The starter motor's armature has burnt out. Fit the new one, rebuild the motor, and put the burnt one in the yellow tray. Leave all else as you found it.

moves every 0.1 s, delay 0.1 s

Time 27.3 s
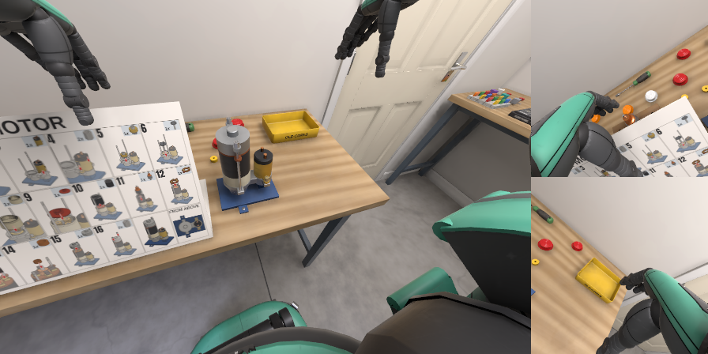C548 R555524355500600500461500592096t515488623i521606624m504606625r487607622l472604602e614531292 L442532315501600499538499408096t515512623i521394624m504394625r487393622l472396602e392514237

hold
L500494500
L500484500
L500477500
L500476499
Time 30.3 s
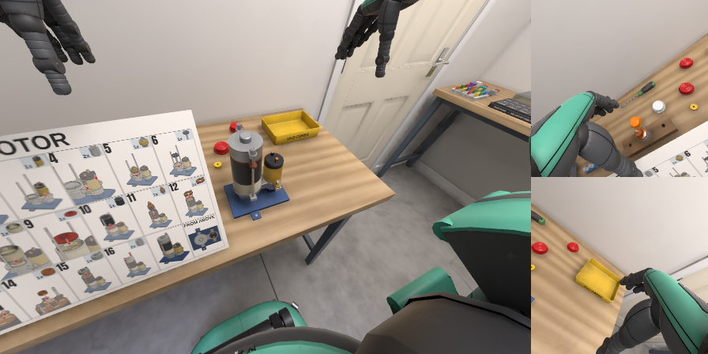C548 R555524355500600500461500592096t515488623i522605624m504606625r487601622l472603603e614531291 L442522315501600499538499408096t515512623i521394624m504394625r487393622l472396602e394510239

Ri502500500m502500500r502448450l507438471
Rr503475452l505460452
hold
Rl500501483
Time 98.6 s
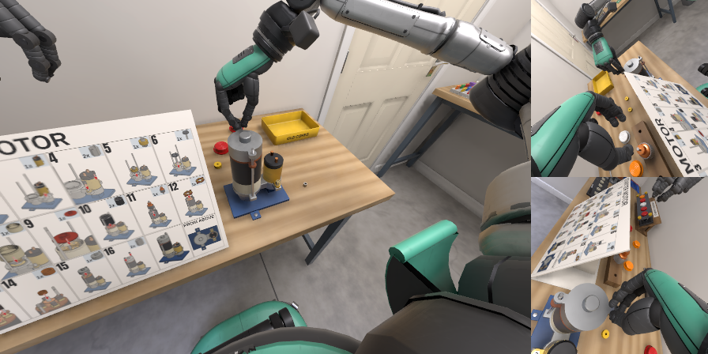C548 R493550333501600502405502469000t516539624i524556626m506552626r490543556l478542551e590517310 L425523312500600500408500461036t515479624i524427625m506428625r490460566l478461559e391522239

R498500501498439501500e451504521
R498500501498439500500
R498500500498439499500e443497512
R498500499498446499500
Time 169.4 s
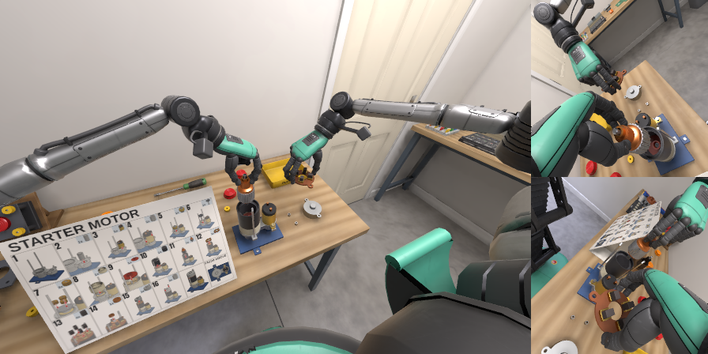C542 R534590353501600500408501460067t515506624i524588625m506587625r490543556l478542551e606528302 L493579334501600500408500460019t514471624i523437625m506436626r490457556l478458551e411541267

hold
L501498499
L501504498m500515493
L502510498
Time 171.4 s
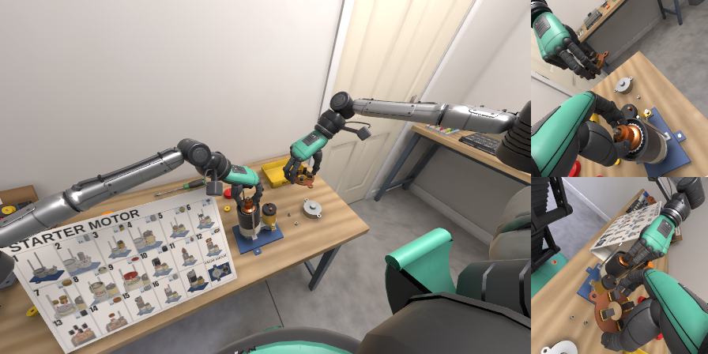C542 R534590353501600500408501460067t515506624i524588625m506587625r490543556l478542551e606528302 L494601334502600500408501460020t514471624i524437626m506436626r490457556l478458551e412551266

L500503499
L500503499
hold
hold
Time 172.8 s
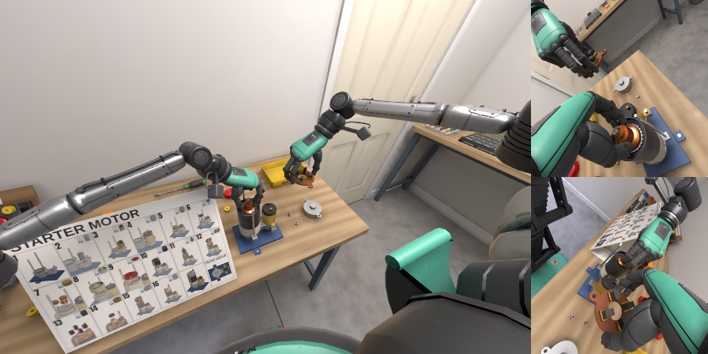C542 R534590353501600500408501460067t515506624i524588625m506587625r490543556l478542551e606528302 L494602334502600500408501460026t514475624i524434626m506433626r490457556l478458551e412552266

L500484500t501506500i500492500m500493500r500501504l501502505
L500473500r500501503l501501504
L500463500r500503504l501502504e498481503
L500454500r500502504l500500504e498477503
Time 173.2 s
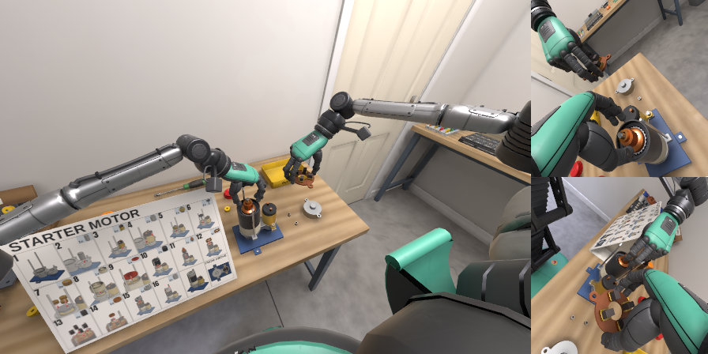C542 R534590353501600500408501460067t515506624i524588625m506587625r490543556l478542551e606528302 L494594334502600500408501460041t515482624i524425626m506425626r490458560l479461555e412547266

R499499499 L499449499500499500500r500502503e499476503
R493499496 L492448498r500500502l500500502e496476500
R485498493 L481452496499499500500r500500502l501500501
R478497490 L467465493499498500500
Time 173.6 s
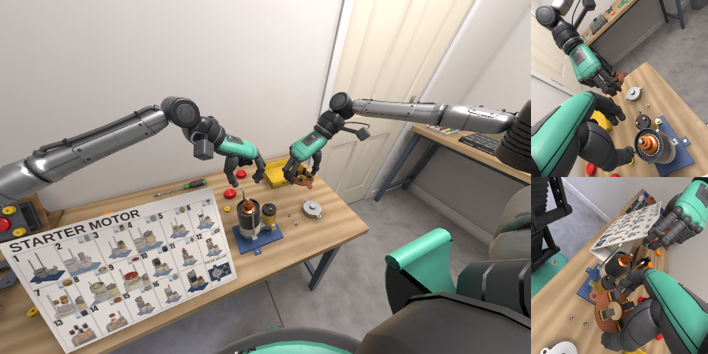C542 R532590352501600500408501460067t515506624i524588625m506587625r490543556l478542551e605528303 L491573333502600500409501459042t515482624i524425626m506425626r490460564l478461559e409538266

R472495488 L455478491500497500500
R467495486 L448489490500497500500r500499501
R464495484501500500500e488492509 L446496490500497500500e472500471
R464495484e486491510 L446500490499497501500
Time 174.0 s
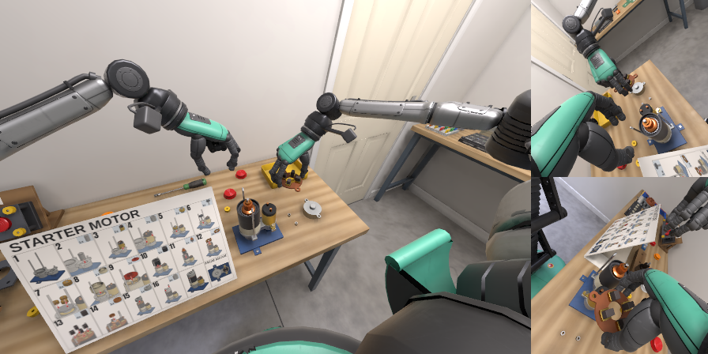C542 R520589347502600500408502460067t515506624i524588625m506587625r490543556l478542551e601525306 L472565330501600500410501456042t515482624i524425626m506425626r490460566l479461559e398537255

R464495484e485491510 L447500490499497501500
R464495484 L448500490500497500500
R464495484501499501500 L447500490500497500500
R467495486 L446499490500497501500
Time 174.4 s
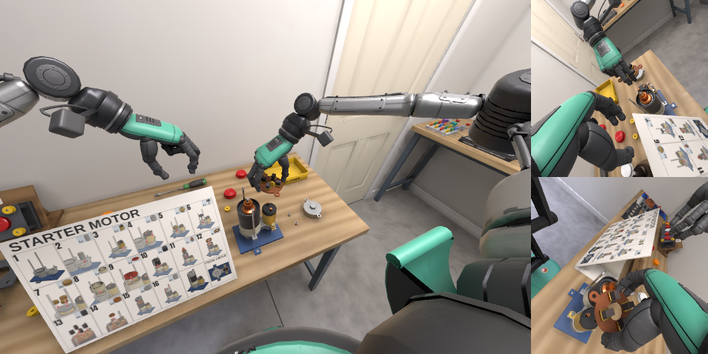C542 R507587341502600501408502460067t515506624i524588625m506587625r490543556l478542551e596522310 L452565326501600500412501452042t515482624i524425626m506425626r490460566l479461559e391537246

R471496487 L446499490499497501500
R476496490e485493507 L447500490e490498477
R482497492e488493505 L448500490500498500500
R490498496 L452500491500497501500
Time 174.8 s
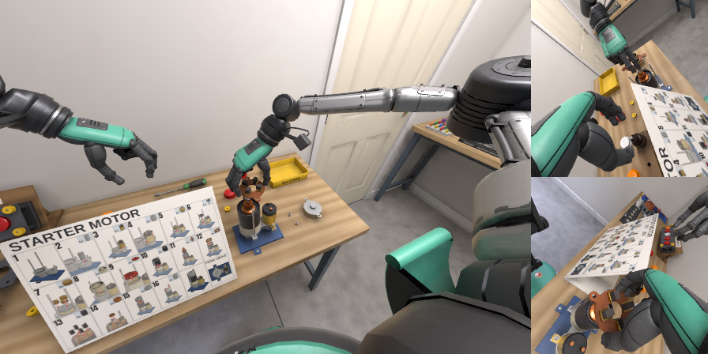C542 R493585335501600502409502460067t515506624i524588625m506587625r490543556l478542551e588519314 L427565322500600500414500449042t515482624i524425626m506425626r490460566l479461559e384538232

L458500492500497501500
L468499494
R501499500 L479499496500499500500t500499500
L489500498
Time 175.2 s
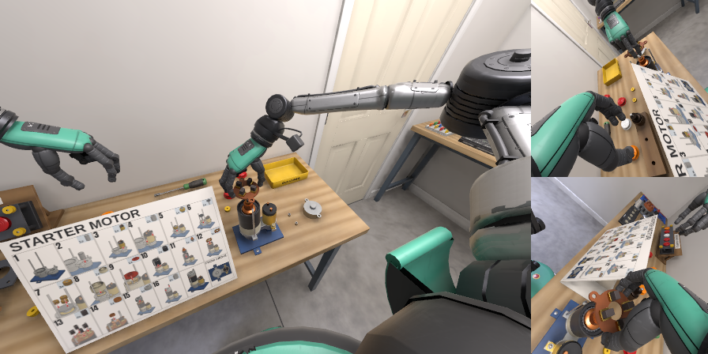C542 R492585335501600502409502460067t515506624i524588625m506587625r490543556l478542551e587519315 L410565319500600501416500446042t515482624i524425626m506425626r490460566l479461559e383538228

hold
hold
L501499500
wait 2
Re501502499 Le500500501
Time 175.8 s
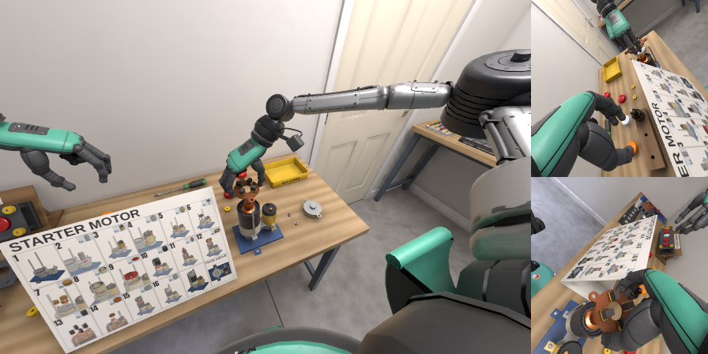C542 R492585334501600502409502460067t515506624i524588625m506587625r490543556l478542551e587519315 L409565318500600500416500445041t515481624i524425626m506425626r490460566l479461559e383538228

R500499500 L500499500
Re502507499 Le500506502
R500497500e502509499 L500497500e500509503
Re502512499 Le500512504
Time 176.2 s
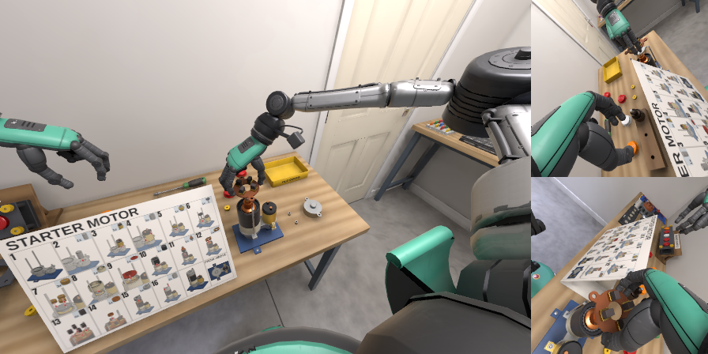C542 R492583334501600502408502460067t515506624i524588625m506587625r490543556l478542551e588519314 L409562318500600501416500445041t515481624i524425626m506425626r490460566l479461559e383537228

R500497500e502511499 Le500511504
Re502511499 Le500511505
Re502512499 L501498499e499512505
Re502515499 Le499514506
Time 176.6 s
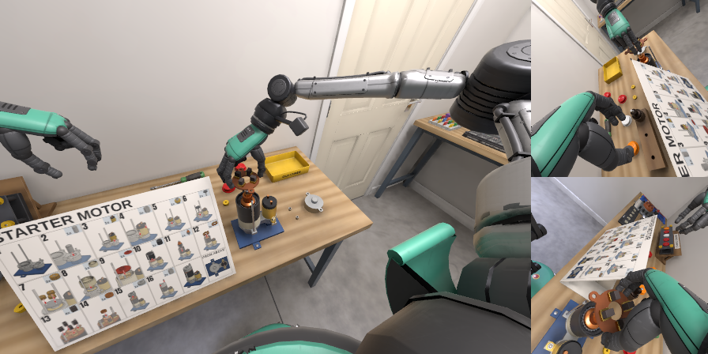C543 R492575333501600502409502460067t515506624i524588625m506587625r490543556l478542551e589517312 L409555317500600500416500445041t515481624i524425626m506425626r490460566l479461559e383535228

Re502518500 Le499516507
Re502518500 Le500516508
R500498500e501516501 Le500515508
Re501514501 Le500512507
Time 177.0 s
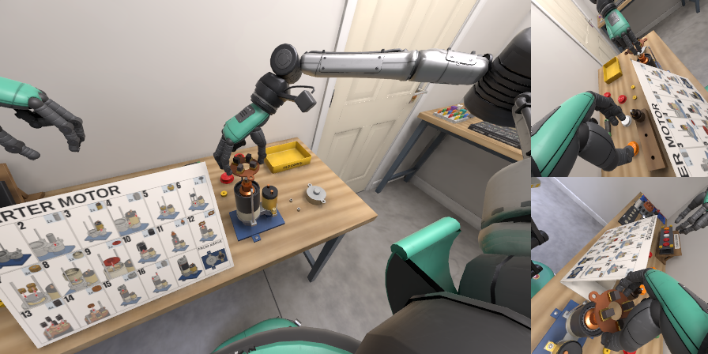C544 R494564330501600502409502460067t515506624i524588625m506587625r490543556l478542551e591514310 L410544314500600500416500446041t515481624i524425626m506425626r490460566l479461559e384531229

Re500512501 Le500510506
Re500513501 Le500510506
R500499500e500513501 Le500511507
Re500514501 L500500500e500512507
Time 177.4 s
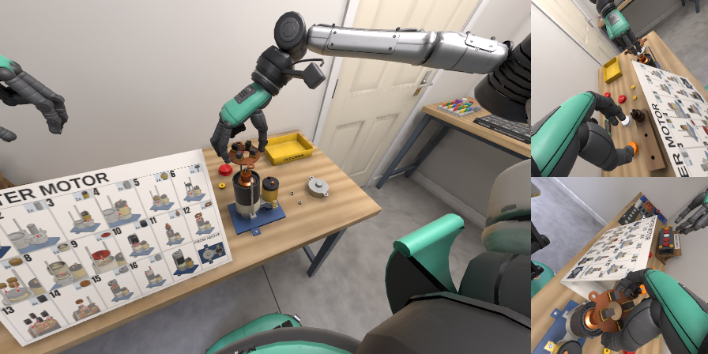C545 R495557328501600502408502460067t515506624i524588625m506587625r490543556l478542551e592511308 L411536312500600500416500446041t515481624i524425626m506425626r490460566l479461559e385528229

Re499515502 Le500513508
Re499515502 Le500513508
R500499500e499515502 Le500512508
R500500500e499515502 L501500500e500512508
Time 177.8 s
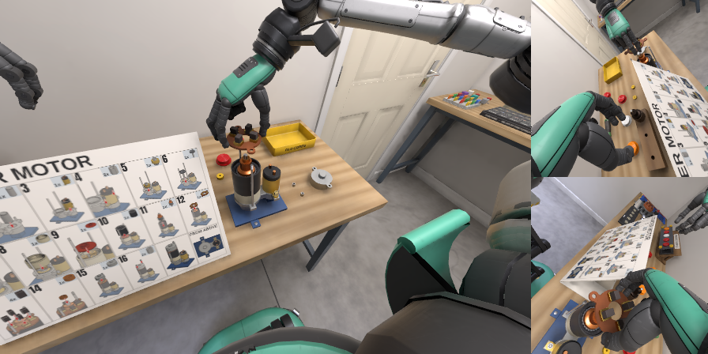C547 R496547325501600502408502460067t515506624i524588625m506587625r490543556l478542551e593509306 L413527309500600500416500446041t515481624i524425626m506425626r490460566l479461559e386524230

Re499512502 Le500510507
L500500500
Re499504501 Le500503502
R500501499
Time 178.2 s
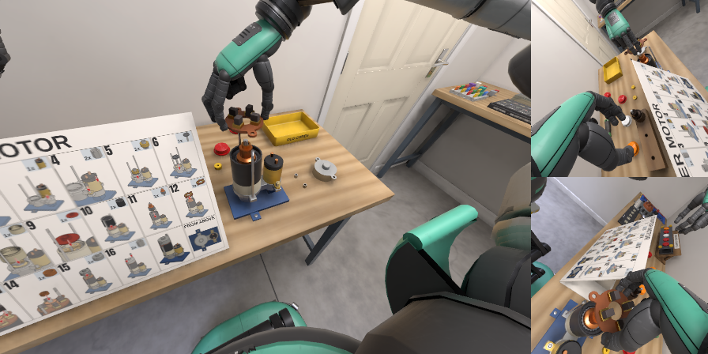C548 R497541323501600502408502460067t515506624i524588625m506587625r490543556l478542551e594506304 L414521307500600500416500446041t515481624i524425626m506425626r490460566l479461559e387521229

hold
hold
hold
hold
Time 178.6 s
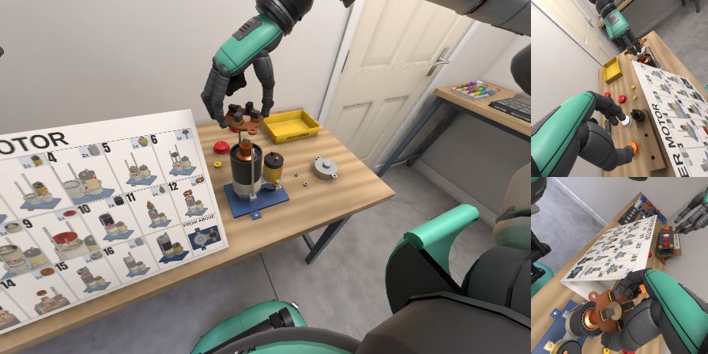C548 R497540322501600502408502460067t515506624i524588625m506587625r490543556l478542551e594505304 L414520307500600500416500446041t515481624i524425626m506425626r490460566l479461559e387520229

hold
R500506499
R501512499500500501500
R502513500
R502511500
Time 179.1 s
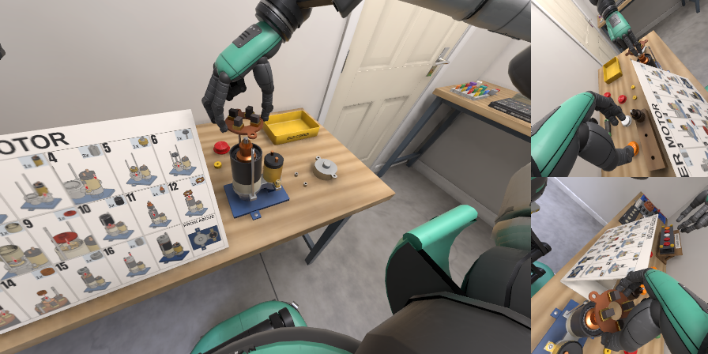C548 R497543322501600502408501460067t515506624i524588625m506587625r490543556l478542551e595507304 L414520307500600500416500446041t515481624i524425626m506425626r490460566l479461559e387520229

R501508500
R500506500
R500503500
hold
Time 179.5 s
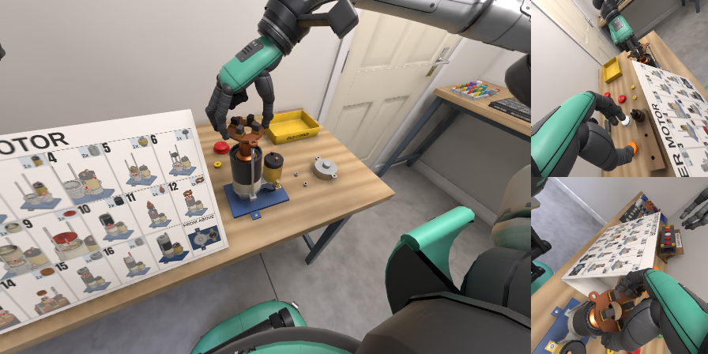C548 R498547322500600502408501460067t515506624i524588625m506587625r490543556l478542551e595508304 L414520307500600500416500446041t515481624i524425626m506425626r490460566l479461559e387520229

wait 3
R500500500
R499501500
R500502500
R500503500
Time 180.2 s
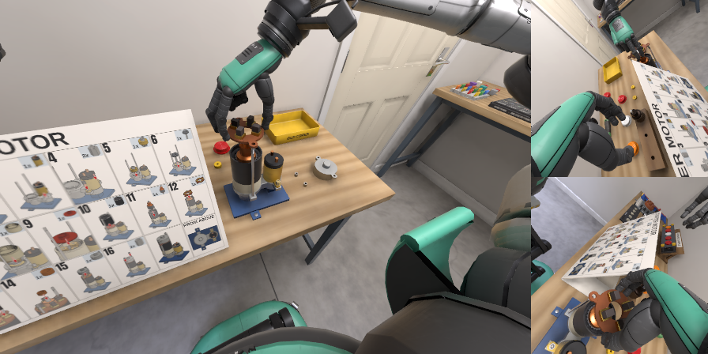C548 R497547323500600502408501460067t515506624i524588625m506587625r490543556l478542551e595508304 L414520307500600500416500446041t515481624i524425626m506425626r490460566l479461559e387520229

R500503499
R500504499
R500504500
R500504500
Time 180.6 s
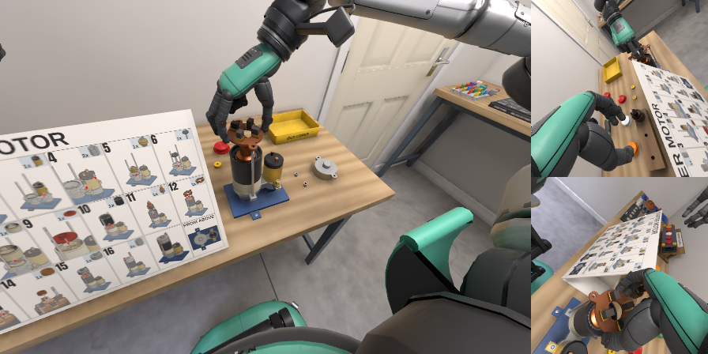C548 R497549322500600502408501460067t515506624i524588625m506587625r490543556l478542551e596509304 L414520307500600500416500446041t515481624i524425626m506425626r490460566l479461559e387520229

hold
hold
hold
R501503500
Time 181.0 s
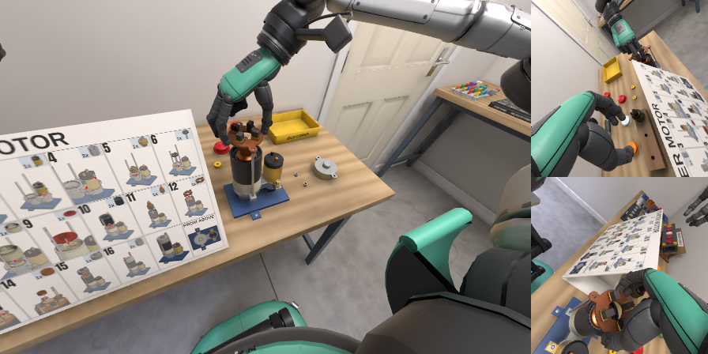C548 R497550322500600502408501460067t515506624i524588625m506587625r490543556l478542551e596509304 L414520307500600500416500446041t515481624i524425626m506425626r490460566l479461559e387520229

R501507500
R501508500
R500507500501500500500
R500507499
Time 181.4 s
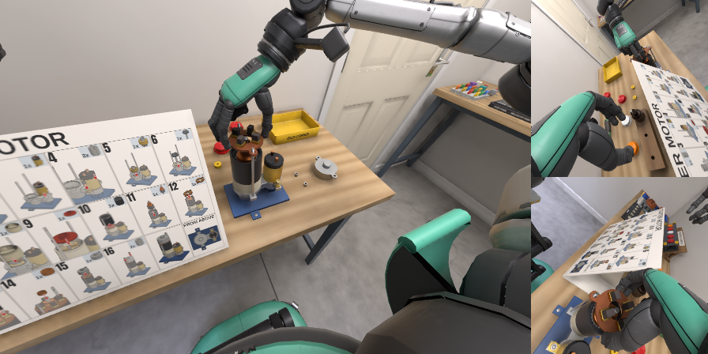C548 R498553323500600503408501460067t515506624i524588625m506588625r490543556l478542551e596510304 L414520307500600500416500446041t515481624i524425626m506425626r490460566l479461559e387520229

R500507499e500498499
R500506500
R500506500
R500506499
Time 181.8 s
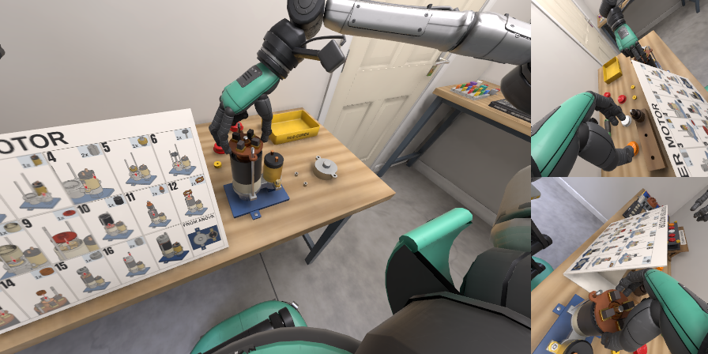C548 R498555322500600503408502460067t515506624i524588625m506588625r490543556l478542551e596510304 L414520307500600500416500446041t515481624i524425626m506425626r490460566l479461559e387520229

R501506499
R501506500
R500506500
R500505500
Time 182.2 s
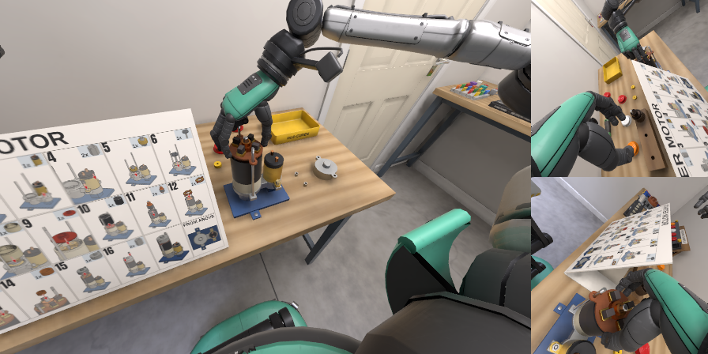C548 R498558322500600503408502460067t515506624i524588625m506588625r490543556l478542551e596511304 L414520307500600500416500446041t515481624i524425626m506425626r490460566l479461559e387520229

R500503500
hold
hold
hold
Rt501505500i500497500m500497499
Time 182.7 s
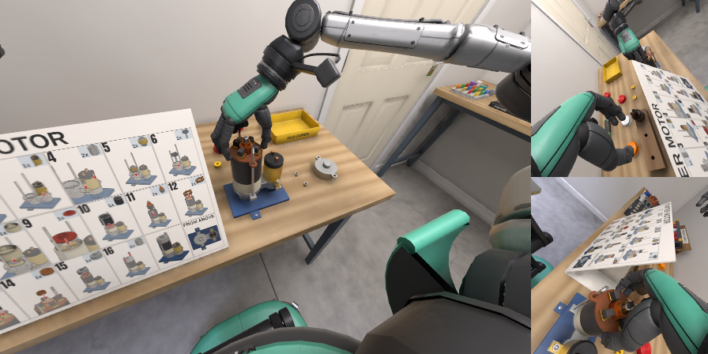C548 R498559322500600503408502460067t515506624i524588625m506588625r490543556l478542551e596511304 L414520307500600500416500446041t515481624i524425626m506425626r490460566l479461559e387520229

R500500500500499500500t500501500i500500501m500499500
Rt500499500i500501500m500501500
R500498499t500498500i500502500m500502500
R501493499t500498500i500502499m500503500
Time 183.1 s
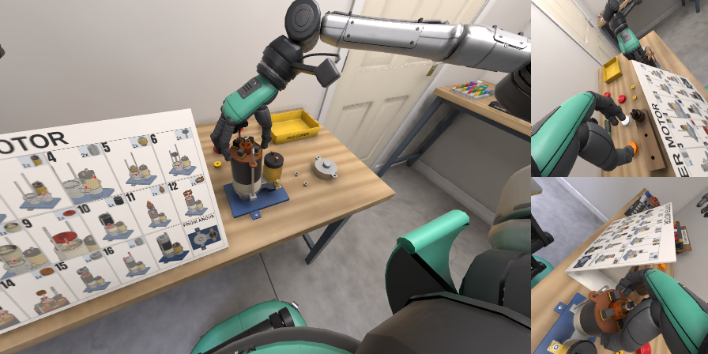C548 R497559322500600503409501459070t515504624i524589625m506589625r490543556l478542551e596511305 L414520307500600500416500446041t515481624i524425626m506425626r490460566l479461559e387520229

R501487500t500497500i500503500m500503500
R500480500t500492500i500508500m500508500r500499504l500499503
R500474500t500488500i500509501m500511500
R506470502r501497504l501498506e500490496
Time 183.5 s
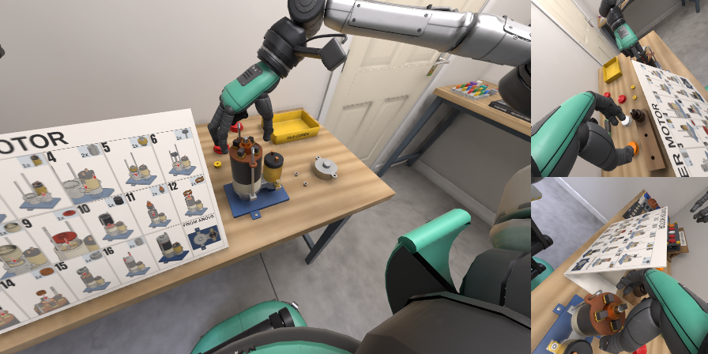C548 R498551322500600503409502459087t515496624i524598626m506597625r490542559l478541553e596510304 L414520307500600500416500446041t515481624i524425626m506425626r490460566l479461559e387520229

R514470506i500504500m500505500r500499505l501499503
R529480513r500499505l500500503
R543492520499500500500r500500504l500500502
R551499523
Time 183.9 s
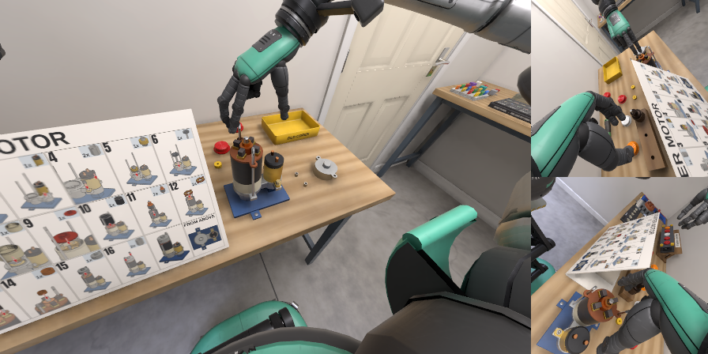C548 R509543328500600503409501459096t515491624i524602625m506602625r490540564l478540557e602511301 L414520307500600500416500446041t515481624i524425626m506425626r490460566l479461559e387520230

R552500524499501500500l501500501e521514486
R551500523r500500501l501500501e518510486
R550500523
R551502523
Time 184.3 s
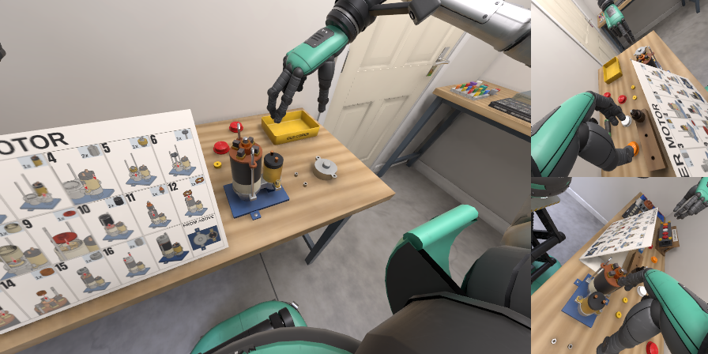C548 R528543336499600502408500460096t515491624i524602626m506602625r490540566l479540559e608516296 L414520307500600500416500446041t515481624i524425626m506425626r490460566l479461559e387520229

R551506523499500499500l500499501
R547516521
R541528519499501500500
R531540514
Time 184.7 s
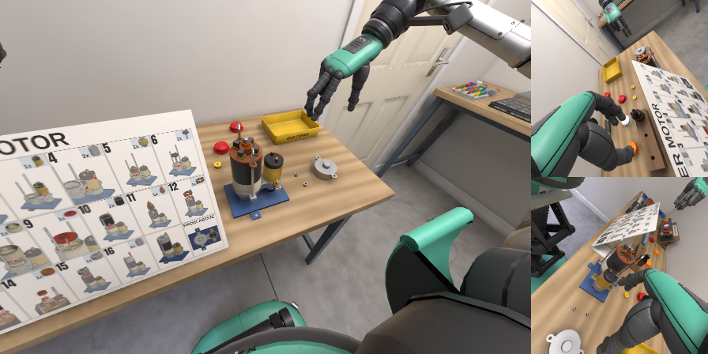C548 R550549346499600501408499461096t515491624i524602626m506602625r490540566l479539560e614522291 L414520307500600500416500446041t515481624i524425626m506425626r490460566l479461559e387520229

R521548509
R514551505
R510551504
R506547502500500500500
